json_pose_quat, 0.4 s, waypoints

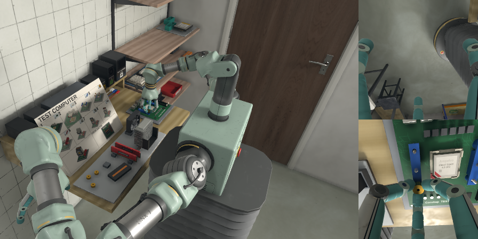R 477 -440 51, 0 0 -100, -59 -81 0, 13, tips 0 -15 146, 13 7 146, -13 7 146. L 329 427 307, 0 0 -100, 30 -95 0, 142, tips 0 82 147, 71 -41 147, -71 -41 147. Base. Camera -89 765 1011, 24 -76 -60, -92 -38 12
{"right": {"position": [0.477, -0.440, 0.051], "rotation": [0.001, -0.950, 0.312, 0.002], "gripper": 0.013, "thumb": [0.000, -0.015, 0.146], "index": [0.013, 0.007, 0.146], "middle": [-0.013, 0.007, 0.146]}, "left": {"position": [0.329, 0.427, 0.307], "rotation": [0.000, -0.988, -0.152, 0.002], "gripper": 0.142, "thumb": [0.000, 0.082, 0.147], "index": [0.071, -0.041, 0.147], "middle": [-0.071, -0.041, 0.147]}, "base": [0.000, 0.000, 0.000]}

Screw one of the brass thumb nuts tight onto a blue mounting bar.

{"right": {"rotation": [0.000, -0.672, 0.740, 0.000], "gripper": 0.000, "thumb": [0.000, -0.006, 0.143], "index": [0.002, 0.002, 0.140], "middle": [-0.005, 0.002, 0.141]}}
